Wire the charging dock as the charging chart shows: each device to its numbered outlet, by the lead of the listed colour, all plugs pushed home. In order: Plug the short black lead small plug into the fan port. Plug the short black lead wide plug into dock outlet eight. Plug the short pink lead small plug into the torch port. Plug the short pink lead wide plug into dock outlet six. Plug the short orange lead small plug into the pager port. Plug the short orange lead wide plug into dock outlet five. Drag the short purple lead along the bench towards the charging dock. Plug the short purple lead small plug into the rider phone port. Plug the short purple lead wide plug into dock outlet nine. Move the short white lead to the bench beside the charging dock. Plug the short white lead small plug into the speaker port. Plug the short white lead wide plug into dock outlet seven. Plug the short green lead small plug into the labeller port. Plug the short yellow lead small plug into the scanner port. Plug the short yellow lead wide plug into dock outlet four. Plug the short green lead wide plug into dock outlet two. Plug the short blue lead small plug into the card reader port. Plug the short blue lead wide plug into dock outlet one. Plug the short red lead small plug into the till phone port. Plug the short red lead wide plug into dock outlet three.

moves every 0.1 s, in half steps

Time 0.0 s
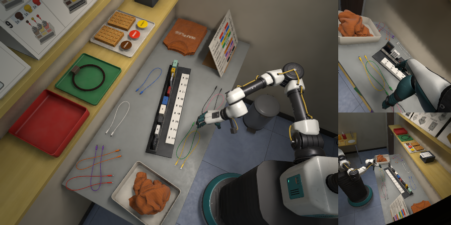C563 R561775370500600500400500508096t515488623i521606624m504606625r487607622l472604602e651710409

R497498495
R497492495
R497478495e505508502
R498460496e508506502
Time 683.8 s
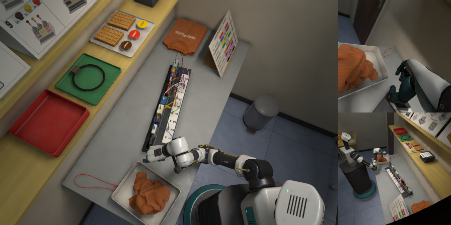C563 R488778319493600501402493482019t517523606i517570607m507544574r490540566l478539559e558797337

R508496386452462479500
R505498400457470479500t500501500i500499500
R506496420465476481500i500498499
R505498451477486489500t500503499i500496499m500500498r500501499l501500499
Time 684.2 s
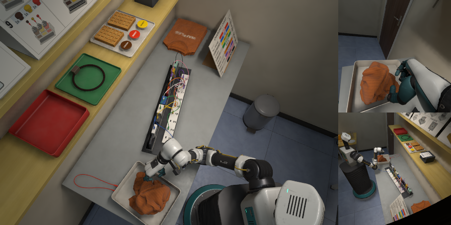C563 R489778299509596473407498462018t517523607i517568608m507544574r490540566l478539559e554796334

Rt500501500i500499500m499500500r500501500l501500500
Rt501502500i500502500
R501496497m500500501
Rt500501500
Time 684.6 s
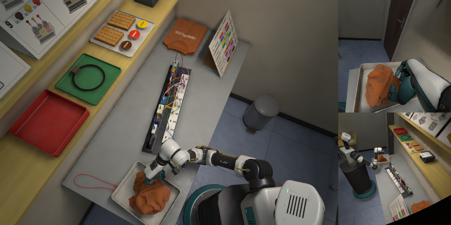C563 R490778296512594469408498460016t517526606i517568607m506544574r491541566l479540559e554796334

hold
B497500496
B490498482
B480497464
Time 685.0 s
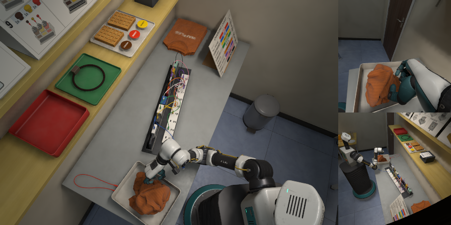C563 R491779298512594469408499462015t517526606i517569607m506544574r491541566l479540559e557796335

B470496448
B464496438
B462496435
B465496439
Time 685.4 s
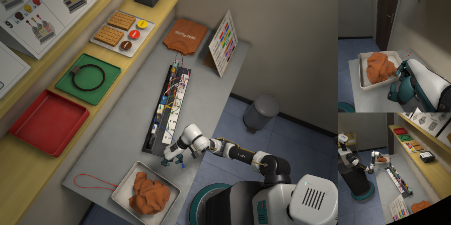C563 R515778320506594467403498477016t517526606i517569607m506544574r491541566l479540559e584796346

B471497449
B481498466
hold
hold
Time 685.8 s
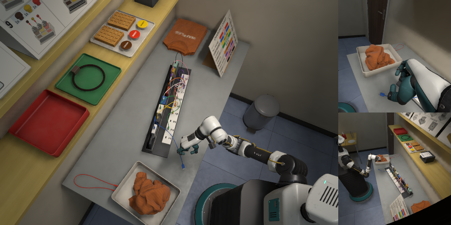C563 R531778331502594467401498488016t517526606i517569607m506544574r491541566l479540559e602796349

hold
hold
hold
hold
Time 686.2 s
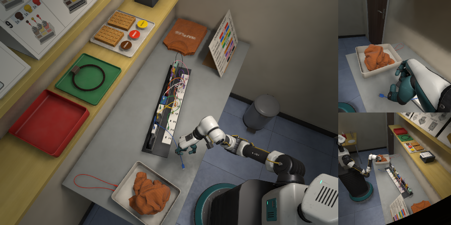C563 R529778331503594467401498488016t517526606i517569607m506544574r491541566l479540559e602796349

hold
hold
hold
hold
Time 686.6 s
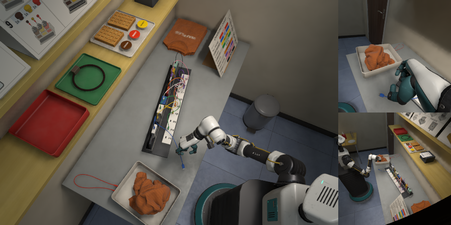C563 R529778331503594467401498488016t517526606i517569607m506544574r491541566l479540559e602796349

hold
R501530499497496497500
R501564499495492494500
R501598501493492493500
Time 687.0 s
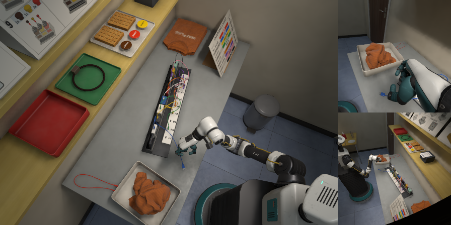C563 R529784331505594465401500485016t517526606i517569607m506544574r491541566l479540559e605798349

R501608501492492494500
R501620501490494495500
R501616501490496498500
R501608501492498500500
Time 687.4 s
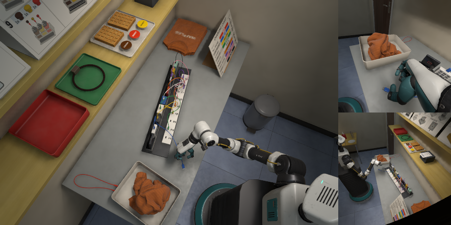C563 R529807332510591460402503480016t517526606i517569607m506544574r491541566l479540559e615804346

R503594500494500503500
R503576500496502504500
R503558500497504503500
R501532499499502501500
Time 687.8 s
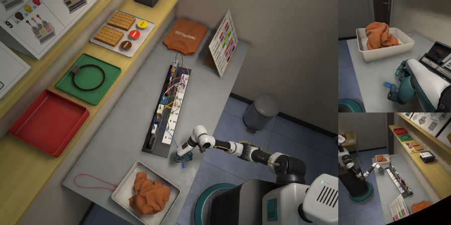C563 R529824332509589456402500481016t517526606i517569607m506544574r491541566l479540559e622808343

hold
hold
hold
hold
R500516492500498500500
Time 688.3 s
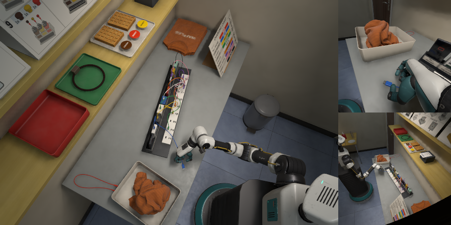C563 R529826332509589456402500481016t517526606i517569607m506544574r491541566l479540559e622808342

R499536484
R500550482499496501500
R501546483
R502540490500498500500
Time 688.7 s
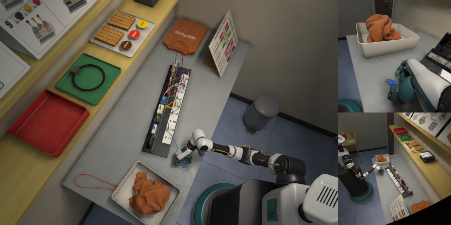C563 R529834330509589455402500479016t517526606i517569607m506544574r491541566l479540559e623811337

R502530493
R500516497
hold
hold
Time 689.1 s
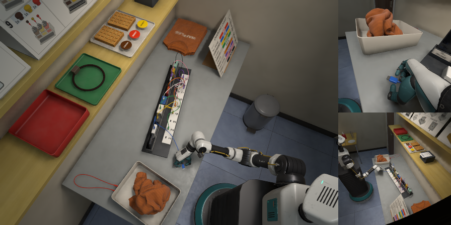C563 R529839329510589455402500479016t517526606i517569607m506544574r491541566l479540559e623812335

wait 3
R504498499
R504500499
R504502499
hold
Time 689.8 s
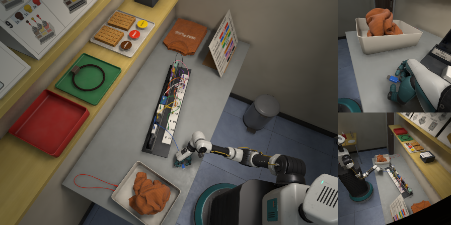C563 R530839329510589455402500479015t517526606i517569607m506544574r491541566l479540559e624812336

R501502499
hold
Rt500499501
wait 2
Rt500504501i500496501
hold
Ri500495500
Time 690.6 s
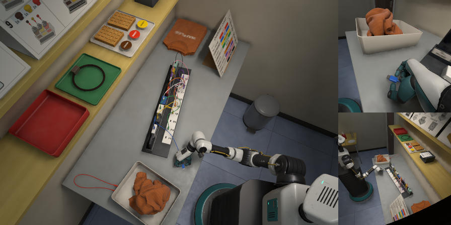C563 R530839329510589455402500479011t518529606i517565608m506544574r491541566l479540559e624812336

Rt499503500i500495500
Ri500495500
R500500497t499498500i501495500
Rt499496500i501495500
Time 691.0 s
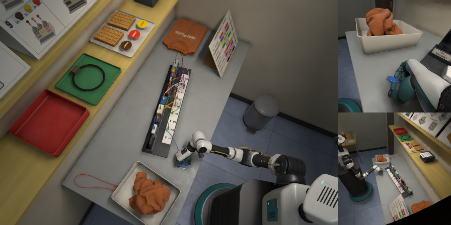C563 R530839329510589455402500479007t518530606i518560608m506544574r491541566l479540559e624812336

Ri500495500
Rt500501500i500499499
Rt500505499i500499498m500500497r499500497l500500498
Rt500506498i500499498
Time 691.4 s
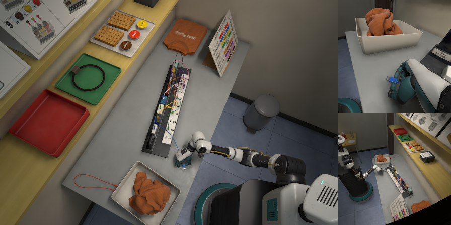C563 R530839329510589455402500479006t518531606i518559607m506544573r490540565l479540558e623812336

R501500499t500505499i501497499m500500497l500500497
Ri501495499m500500497r500500497
Ri501495499m500500497l501500498
Rm500500497r500500497l501501498
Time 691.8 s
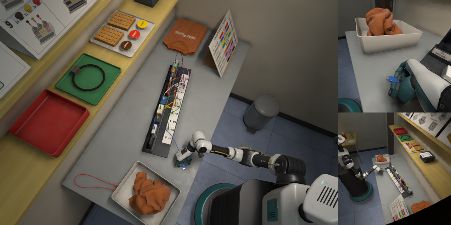C563 R530839329510589455402500479004t518532606i519559608m506544568r490540561l479540555e624812336

Rm500500497r500500497l500501498
hold
Rm500500497r500501497l500500498
hold
Rm500500497r500501498l500501498
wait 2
R500492497m500501499r500501499
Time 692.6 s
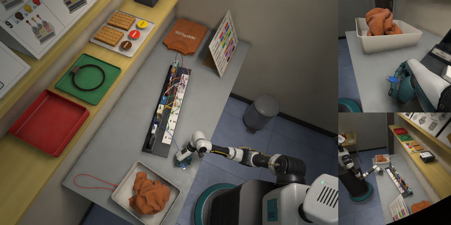C563 R530839329510589455402500479004t518532606i519559608m507544563r490541557l478542552e624812336

R500484497
R500478497t499502498i500496498r500502499
R501476499t499500499i500497499m500500501r500501501
R501476499m500499503r500500502l501499502
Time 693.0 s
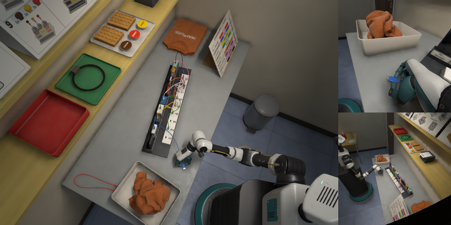C563 R530836329510589455402500479005t518532606i518559608m506545563r490543556l478542551e623811336

R501478499m500499504r500499503
R500484497l501499502
hold
hold
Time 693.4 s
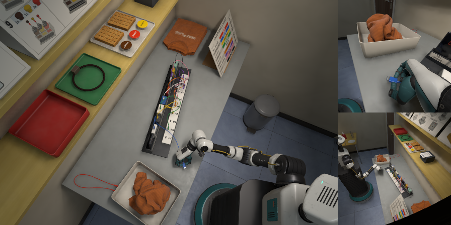C563 R530833329510589455402500479005t517531606i518559608m506544567r490542559l479540554e623811337

hold
R500474497505482512500t500503498i501496498
R497452500510464523500m500500499
R500436508514454531500t500504498i501495498m500501498r499501498l500501499
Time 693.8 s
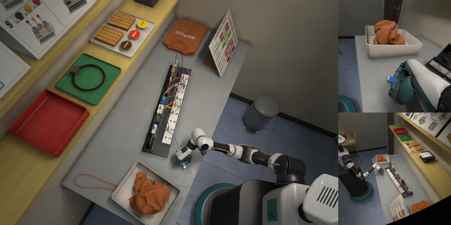C563 R529828330507592461407492464004t518532606i518559608m506544566r490542559l479540554e622810340

R502436517517450534500t500502498i501496498l500501498
R505438530522448534500t500503498i501495498m500501498
R509442540525450534500t500502498r500500499
R511448552529452533500r500500499
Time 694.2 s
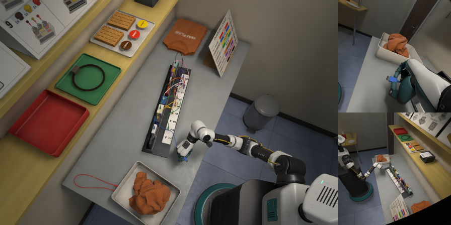C563 R530817337496597476429481433005t518532606i519559608m506545564r490543557l478541552e620803351

R512454559529452533500t500503498
R509456564531452534500t500502498
R505460568530456537500t500503498
R489468569527460543500t500502498m500500499
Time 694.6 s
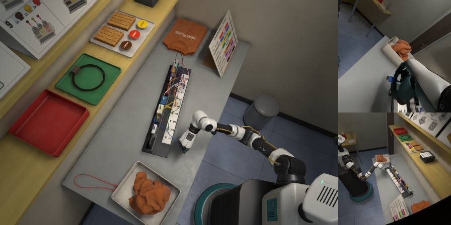C563 R530809351477597493458483411005t518532606i519559608m506545564r490542557l478541552e621793362

R473478569524464548500t500503498
R455490564523472552500t500502498l500500499
R443496562522478558500
R433502551519484561500t500503498
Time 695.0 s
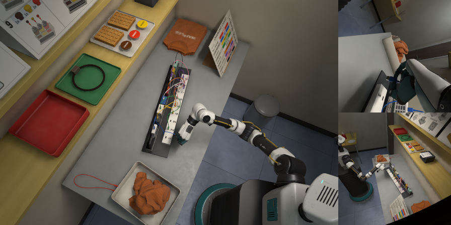C563 R520807365444583499482487403005t518532606i519559608m507545563r490542557l478541551e621788367

R428502545521488562500
R430504533518494559500t500504497i501494497
R435502523518498553500t500505497i501493497
R448502514516500545500t500506497i501492496r500501499
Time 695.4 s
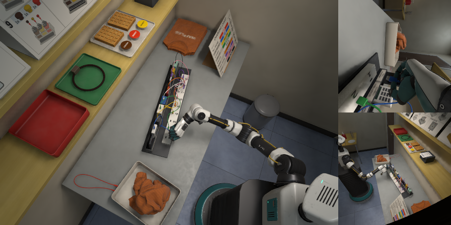C563 R505807372417556505490493401005t518533606i519559608m507545563r490542556l478541551e618790364

R457500509512502535500t500507496
R477500504507502520500t500506496
Rt500503498i501495498
Rt500502498
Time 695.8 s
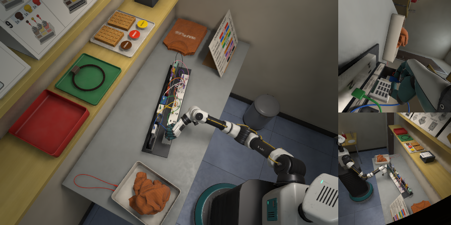C563 R500807373411545508490496401005t518533606i519559608m507545563r490543556l478541551e616792362

hold
hold
hold
R502514496501502501500
R500534494501504501500
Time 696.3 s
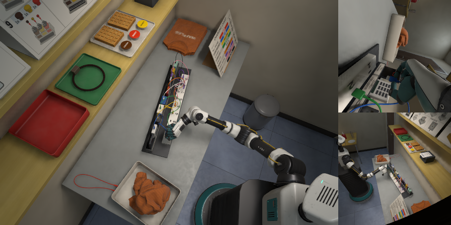C563 R500808373411544508489496401005t518533606i519559608m507545563r490543556l478541551e616792362

R502546496503506503500
R502544496503506503500
R503538497503506503500
R502530496501504501500
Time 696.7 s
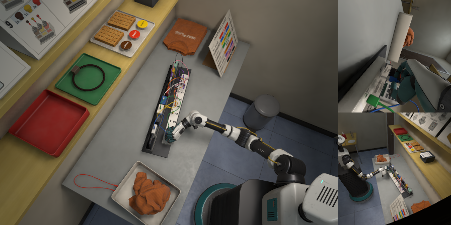C563 R500818373410543512485497401005t518533606i519559608m507545563r490543556l478541551e618795359

R500516497
R500504497
hold
hold
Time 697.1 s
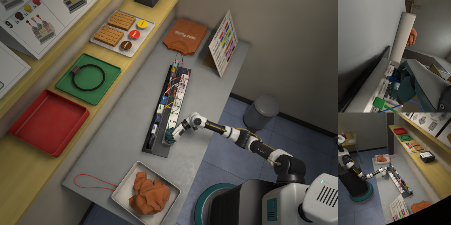C563 R500820373410542513485498401005t518533606i519559608m507545563r490543556l478541551e618796358

hold
hold
R504500499499494499500
R504502499496488498500
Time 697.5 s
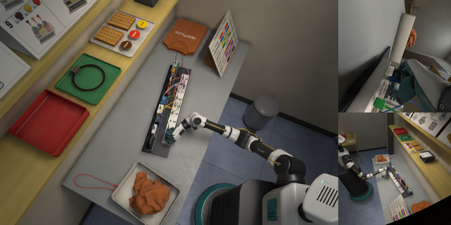C563 R500821373410543511487497401005t518533606i519559608m507545563r490543556l478541551e617796358

R503502500496490498500
R501502499
R500500497
R499498499
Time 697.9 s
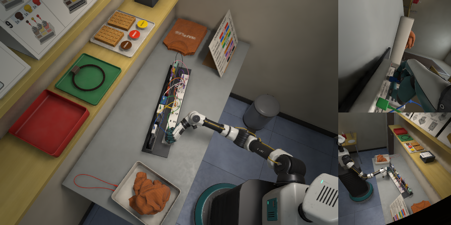C563 R500822373410544507490496401005t518533606i519559608m507545563r490543556l478541551e615795358

R499500499
R501502499
R503504497
R503504497t500503498
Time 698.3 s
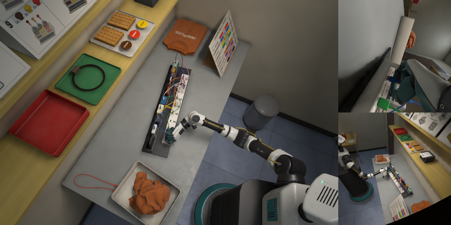C563 R500822373410543507490496401005t518533606i519559608m507545563r490543556l478541551e615795358

R503504497t500504497i501494497
Rt501505497i501493496
Rt501506497i501492496
Rt501507496i501491495
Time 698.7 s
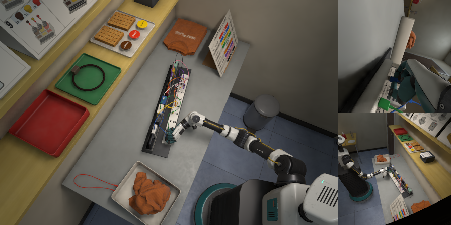C563 R500823373410543507490496401005t517533606i519559608m507545563r490543556l478541551e615795358

Rt501508496i501490495
hold
hold
R500500497t502508495
R500500497499502499500
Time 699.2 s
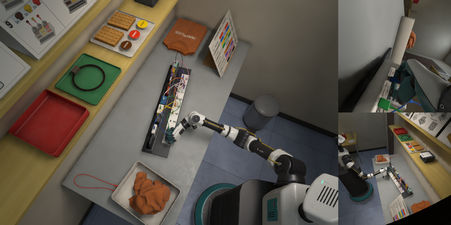C563 R500823373410544507490496401005t517533606i518559608m507545563r490543556l478541551e615795358

R500504497497512497500
R500506497496520498500
R503508497497508500500
R503508497496488501500
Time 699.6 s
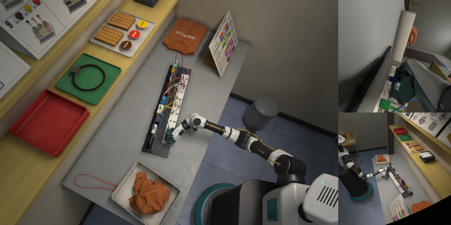C563 R500823373411545513483494402005t517533606i518559608m507545563r490543556l478541551e617797357

R500508500497474500500
R500508500497474500500
R500508497497494500500
R502510496497514500500
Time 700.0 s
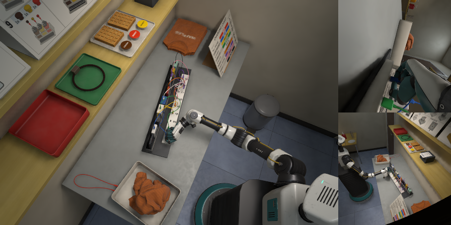C563 R500824373410544501495492400004t517533606i518560608m507545563r490543556l478541551e611793358

R504512496496518498500
R503510497
R501508499497502500500
R501508499
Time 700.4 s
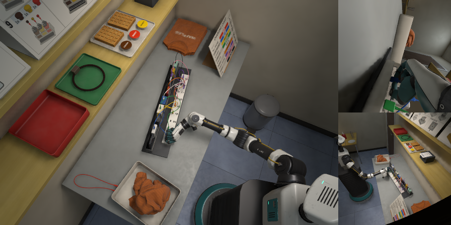C563 R500825373411544507488490401004t516533606i518560608m507545563r490543556l478541551e614795358

hold
hold
R503502497
R503498497
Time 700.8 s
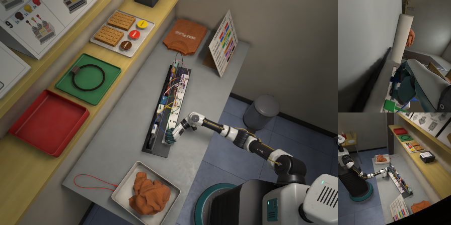C563 R500825373411544507487489401004t516533606i518560608m507545563r490543556l478541551e614795358

R503496497
R503492497
hold
Rt502506497i502491495
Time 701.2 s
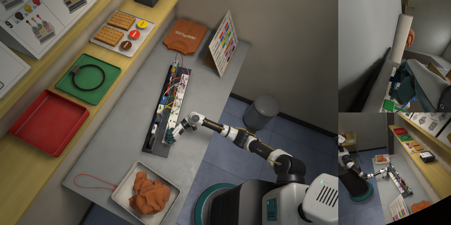C563 R500824373411545507487489401004t517533606i518559608m507545563r490543556l478541551e615795358

Rt501503498i501494496l500501500
Rt501502499i501495497
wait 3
Rt501502499i501496498
Rt500501500i500499500
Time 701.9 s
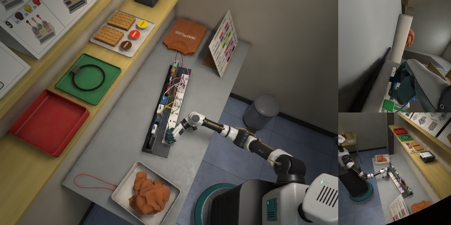C563 R500824373411545507488489401005t518533606i518560608m507545563r490543556l478542551e615795358

Rt500499500i500501500
Rt500497500i499503500
R501496499t500495500i499505499
Rt500494501i499506499m500499505r500498503l501498503
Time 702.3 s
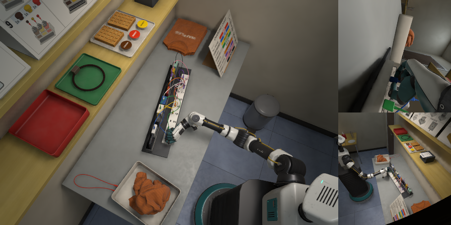C563 R500824373411545507487489401009t518530606i518563608m507545563r490543556l478542551e615795358

Rt500497500m500500506r500499503l501497505
Ri500502500m500500506r500498507l500499503
Rm500500506r500499503l501499505
R503494497m500499505r500500502
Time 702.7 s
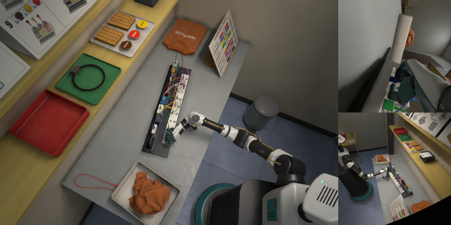C563 R500824373411545507488489401014t518527607i517567608m507544570r490541562l478540555e615795358

R503492497m500499504r500500502l501499504
R500492497
R500494497r500500502l500500502
Rr500500502
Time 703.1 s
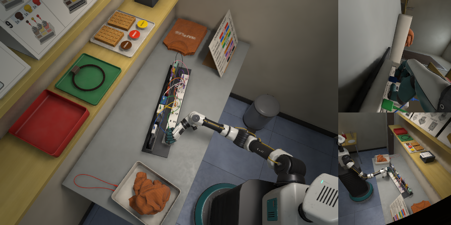C563 R500824373411545506488489401013t518527606i517567608m507543574r490541564l479539559e615795358

hold
hold
R526482499488494489500r500499501
R547462498473488476500
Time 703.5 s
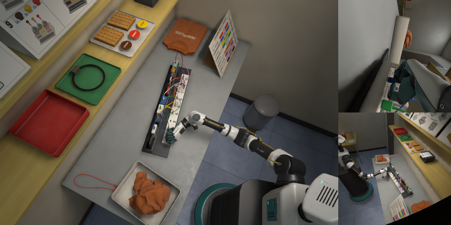C563 R503822373413549502489485402013t518527606i517567608m507543574r490541565l479539560e615794359

R562432501462484464500
R564410502456484459500
R561388515452490455500
R556382530452500452500
